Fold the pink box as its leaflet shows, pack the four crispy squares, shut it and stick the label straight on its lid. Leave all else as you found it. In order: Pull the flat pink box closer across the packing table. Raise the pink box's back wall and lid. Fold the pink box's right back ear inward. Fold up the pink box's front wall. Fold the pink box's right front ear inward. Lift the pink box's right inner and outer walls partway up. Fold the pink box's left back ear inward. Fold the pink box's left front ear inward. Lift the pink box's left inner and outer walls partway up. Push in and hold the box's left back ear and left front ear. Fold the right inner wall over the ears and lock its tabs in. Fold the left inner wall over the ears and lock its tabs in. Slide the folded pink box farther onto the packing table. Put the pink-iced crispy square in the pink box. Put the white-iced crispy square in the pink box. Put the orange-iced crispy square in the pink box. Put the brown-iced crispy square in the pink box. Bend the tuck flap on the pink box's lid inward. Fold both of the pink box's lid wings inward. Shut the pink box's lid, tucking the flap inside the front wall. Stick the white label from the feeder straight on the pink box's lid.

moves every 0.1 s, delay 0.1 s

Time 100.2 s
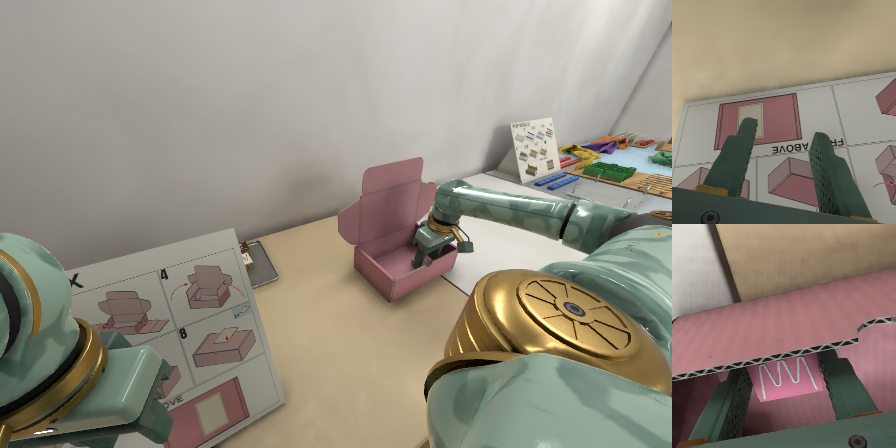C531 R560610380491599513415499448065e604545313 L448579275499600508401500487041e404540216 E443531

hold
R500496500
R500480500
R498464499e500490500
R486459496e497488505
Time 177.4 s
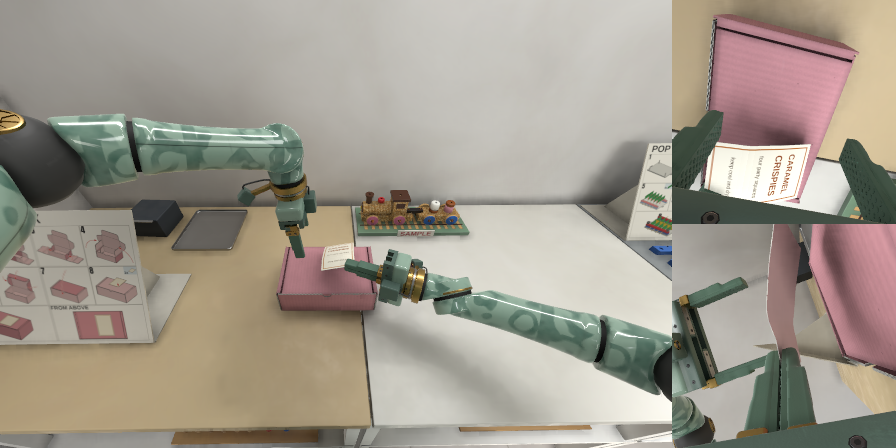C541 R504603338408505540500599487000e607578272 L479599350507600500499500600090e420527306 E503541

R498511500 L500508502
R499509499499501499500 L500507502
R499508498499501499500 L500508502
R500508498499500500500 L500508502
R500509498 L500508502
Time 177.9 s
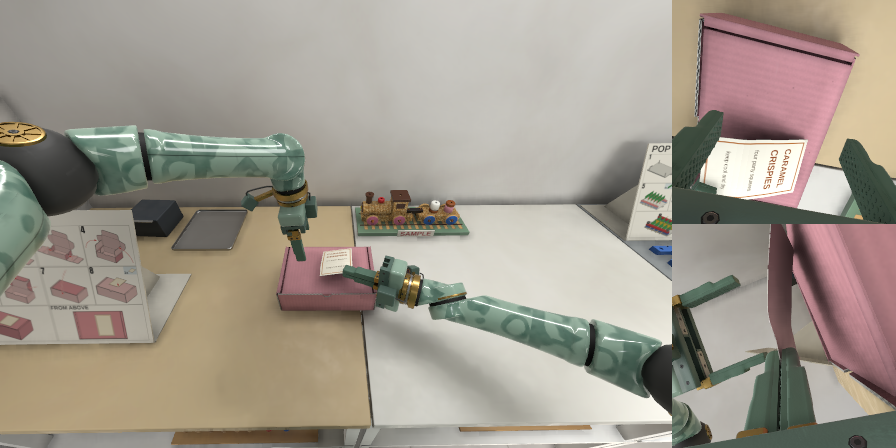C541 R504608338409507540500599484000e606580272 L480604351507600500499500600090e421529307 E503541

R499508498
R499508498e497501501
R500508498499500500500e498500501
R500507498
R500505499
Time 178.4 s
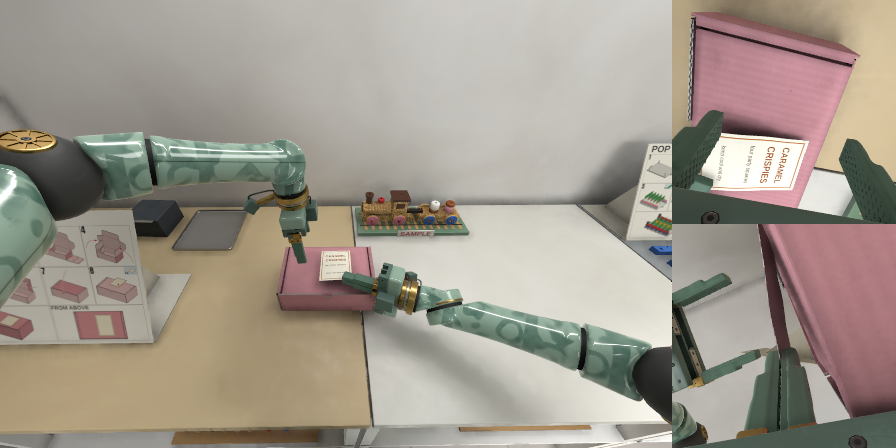C541 R504613337408507540500599483000e605582272 L480606351507600500499500600090e422531307 E503541

hold
hold
hold
L513508504500501501460
L527516508500501501460
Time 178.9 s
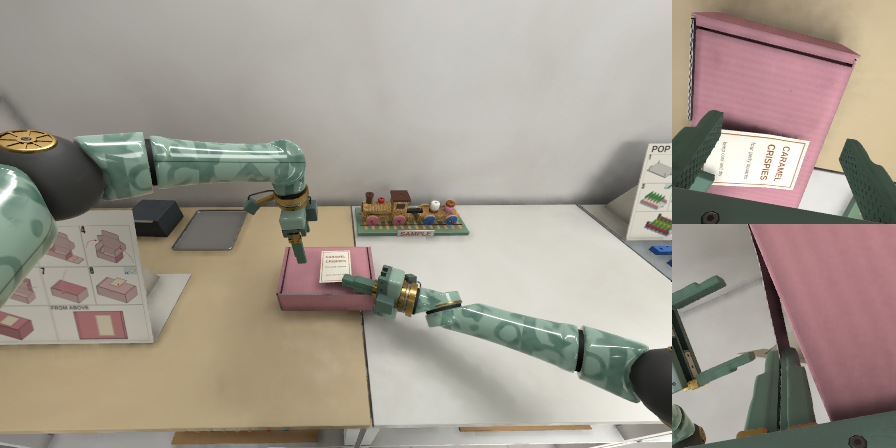C541 R504614337409507540500598483000e604582272 L480606351507600500499500600090e422531307 E503541

L534520510500500501460
L533520509500500501460
L528519505500500501465
L522518502
L514515500
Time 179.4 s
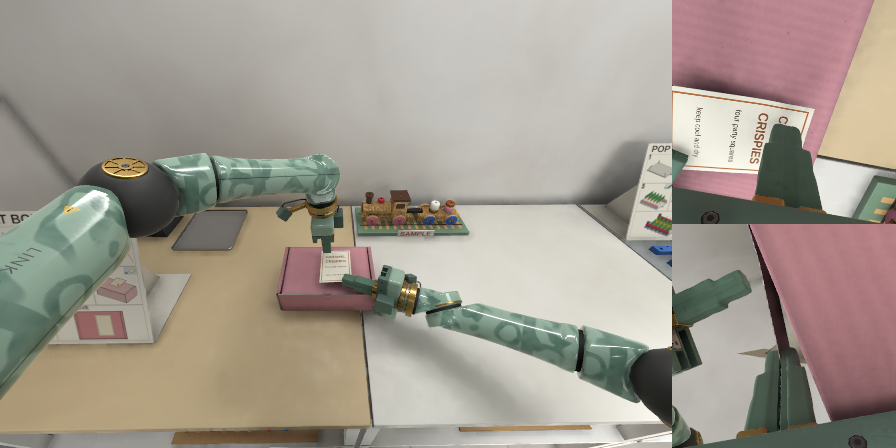C541 R504614337409507540500598483000e604582272 L496617356505600499500501600000e443542309 E503541

L506511500
L502509500
L501508500
L500506499
hold
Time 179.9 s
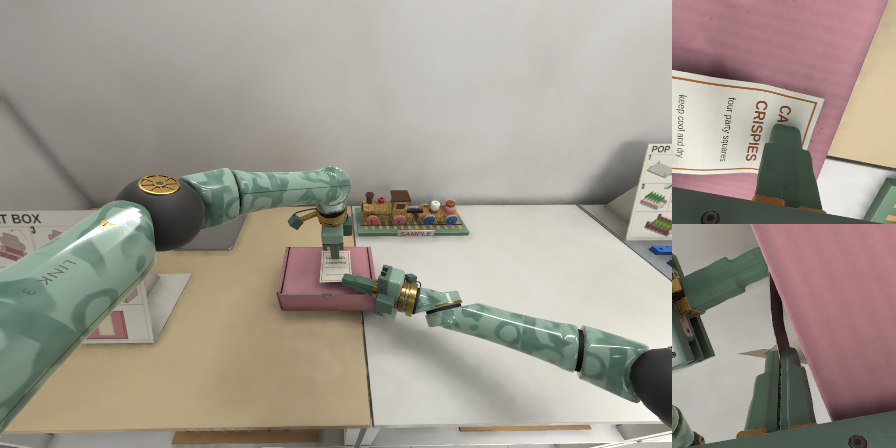C541 R504614337409507540500598483000e604582272 L498621356505600500500500600000e446544309 E503541

hold
R500498499500500500514
hold
R500498498
R500499494
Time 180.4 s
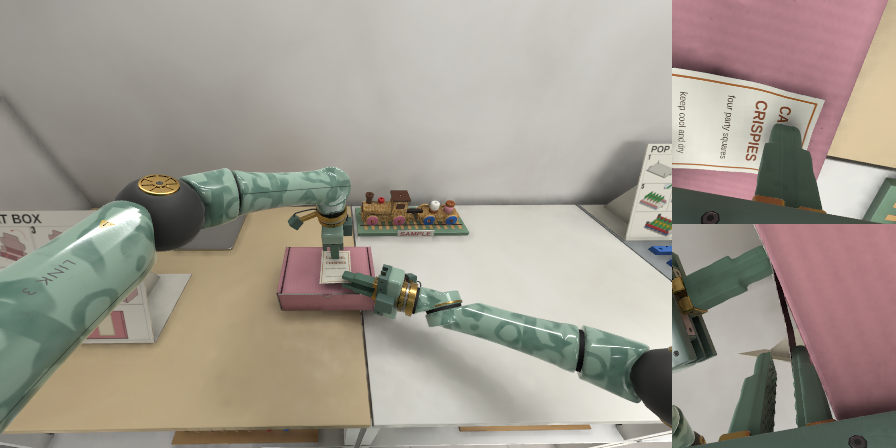C541 R504614337409507540500599483014e604582272 L498621356505600500500500600000e446544309 E503541

R501500483
R503498474
R517491473
R533483478500501498507 L500504499
R540480488500504495500 L500497498e498494500
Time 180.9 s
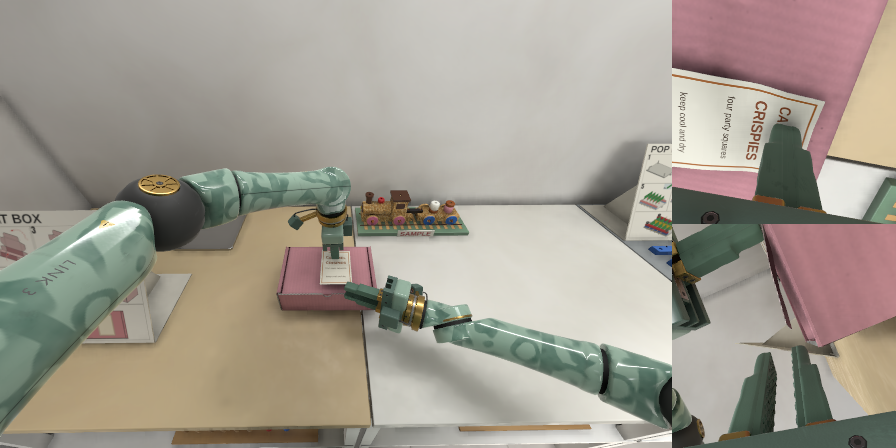C541 R507612328409507540500598483014e611583265 L498621356505600500500500600000e446544309 E503541

R540480498500507492512 L500491495
R539479503500508490500 L500490481
R538479503500508490506 L500497469
R539480503499508490500 L499506476
R540480503499508490506 L500513490
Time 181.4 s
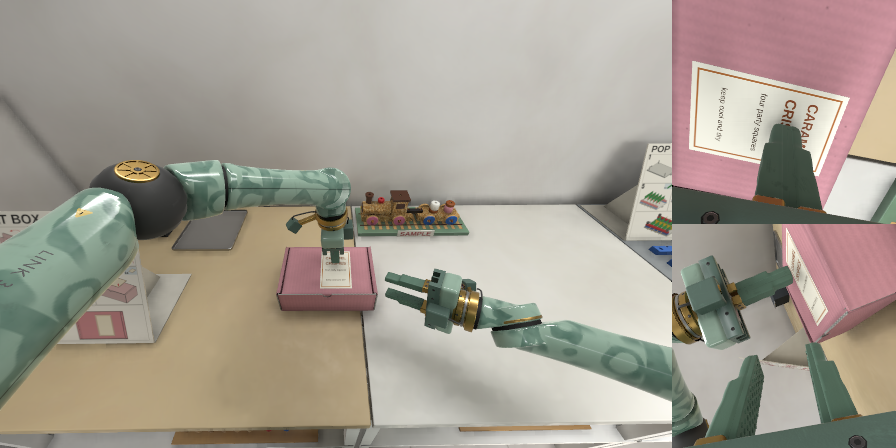C541 R528602325416521551513597482034e626567253 L498619349505600500500500600000e440539309 E503541

R539480503500507490500 L500511498
R536482503500507491500 L500506499
R523489502500505494500 L500506499
R508496501 L500505499
L500498498
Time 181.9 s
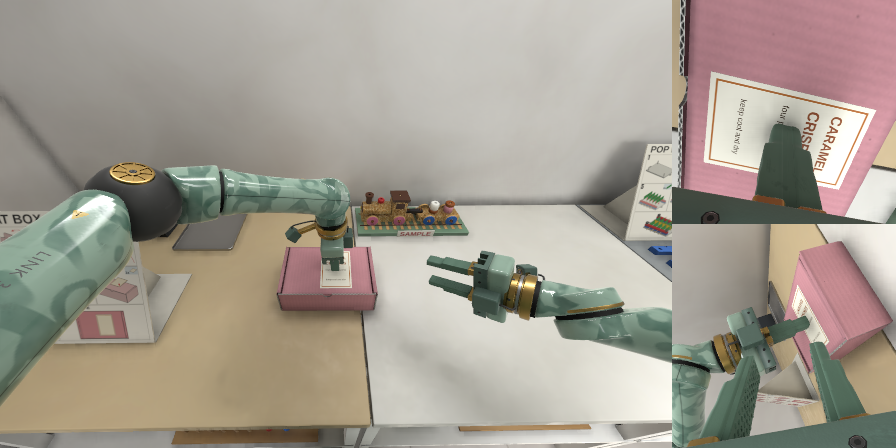C541 R546593327428534561526594478040e634549246 L498622347505600500500500600000e439541310 E503541

L500491494
L500490480e491484500
L500495469
L500506476
L500513491
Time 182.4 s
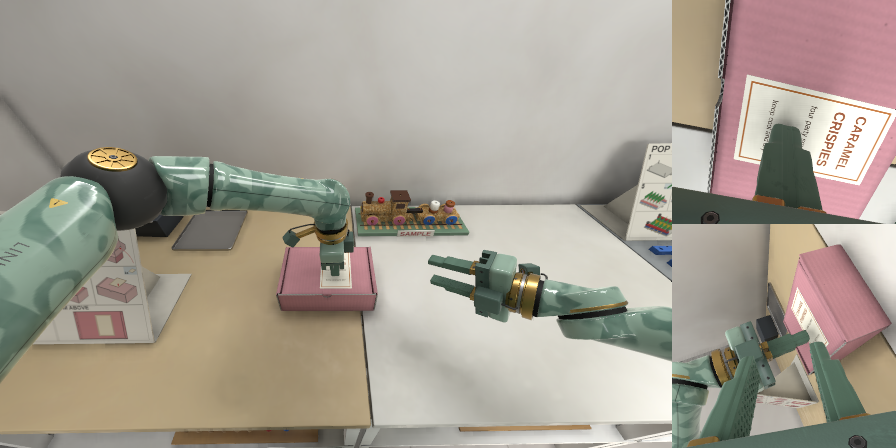C541 R546592326428534561526594478040e634549246 L498619338505600500500500600000e436536309 E503541

L500512499
L500506500
hold
L500504500
L500492500
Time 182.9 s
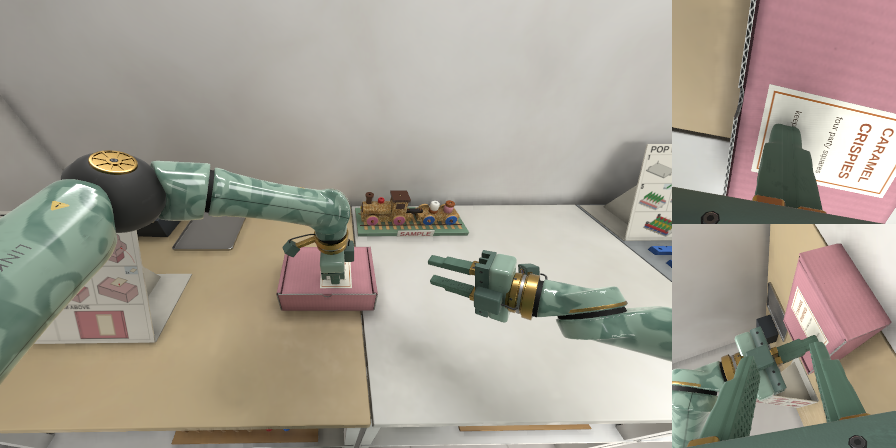C541 R546593326428534561526594478040e634549246 L498622337505600500500500600000e436537310 E503541

L496478500500499499510
L480469500501493498500
L461471498501486497517
L452474499501483496500
L451475499501482496510e450477483
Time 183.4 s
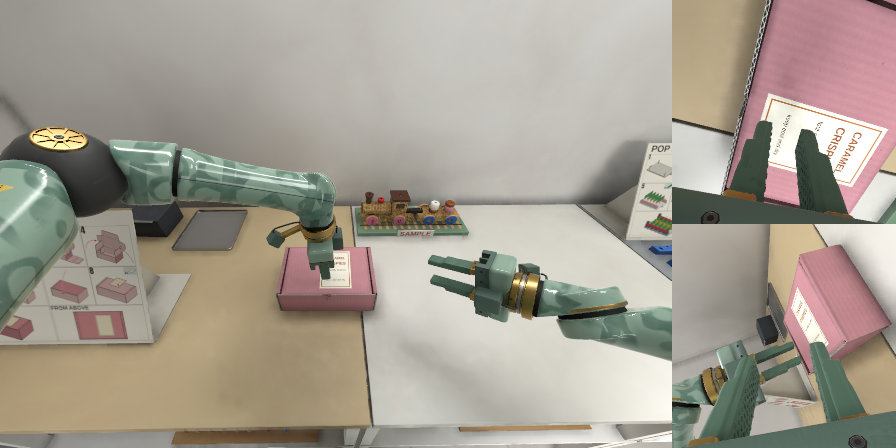C541 R546592326428534561526594478040e634549246 L490611337507600502490499599020e425529308 E503541

L451474499500482496500e451479479
L451474499500483496510e453483476
L450475499501483496500
L454476499501483496500
L471485499500489498500
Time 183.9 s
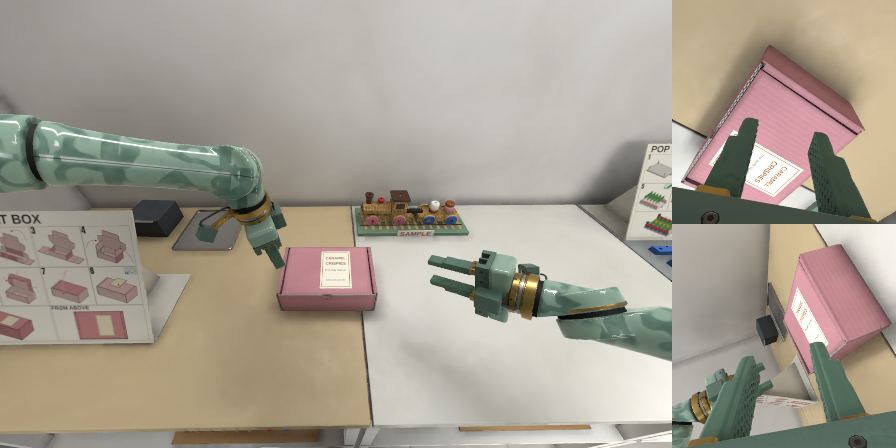C541 R546593326428534561526594478040e634549246 L462597336514599508456499590040e395519293 E503541

L489495500
L499500500
hold
hold
hold
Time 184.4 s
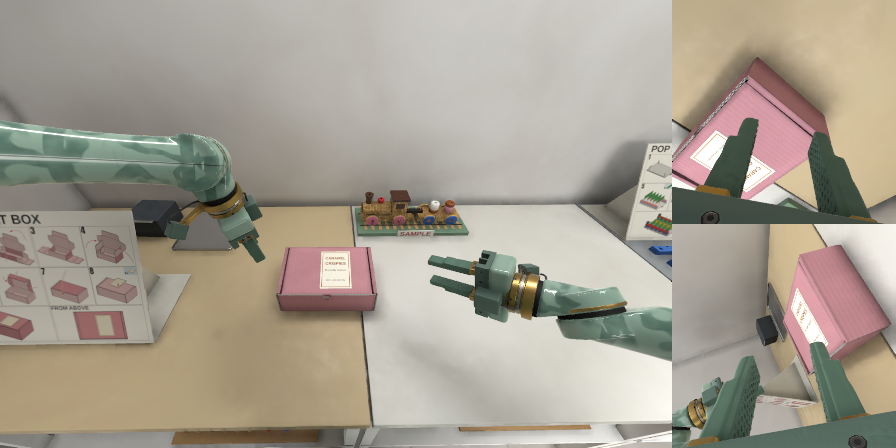C541 R546593326428534561526594478040e634549246 L457595336515598509450500587040e393518291 E503541

L500499500
hold
hold
hold
hold
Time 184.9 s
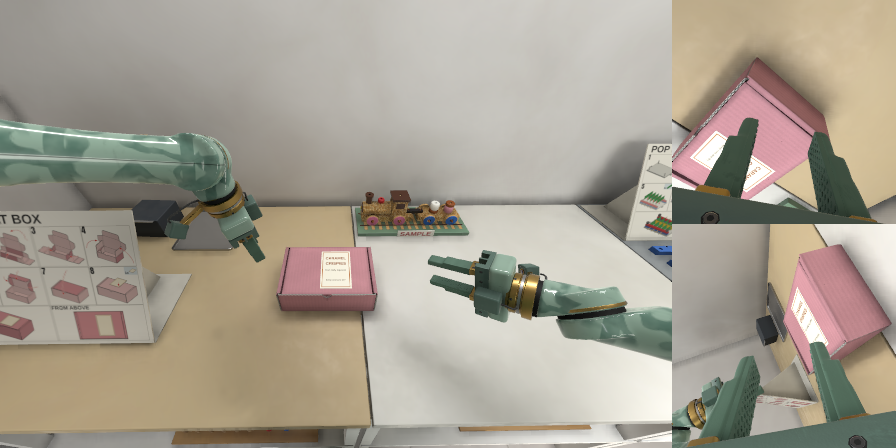C541 R546593326428534561526594478040e634549246 L457594336515599509450500587040e393518291 E503541

hold
hold
hold
hold
hold
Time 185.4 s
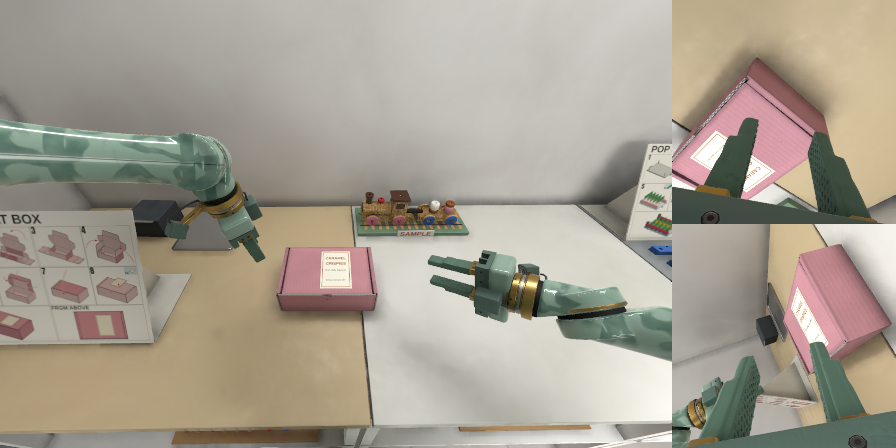C541 R546593326428534561526594478040e634549246 L457594336515599509450500587040e393518291 E503541

done
